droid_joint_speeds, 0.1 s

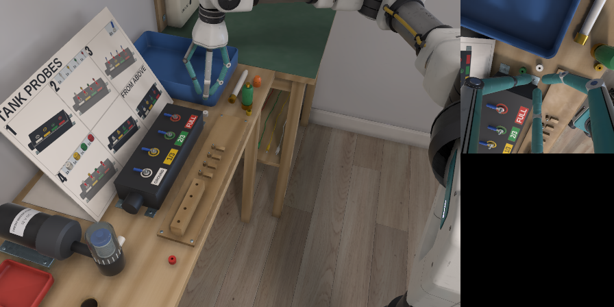R joints 92 59 -81 104 91 -89 -134, 620 -315 82, 6 11 -99, -100 3 -6, 17, tips 0 -16 199, 12 8 198, -12 7 198. Torso joints 263. Base. Camera 204 397 741, 29 -61 -73, -90 -44 1

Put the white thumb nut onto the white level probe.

[0.10, 0.01, -0.13, 0.00, 0.04, 0.05, 0.00, 0.86, 0.000, 0.000, 0.000, 0.000, 0.000, 0.000, 0.000, 0.000, 0.000, 0.000, 0.000, 0.000, 0.00]
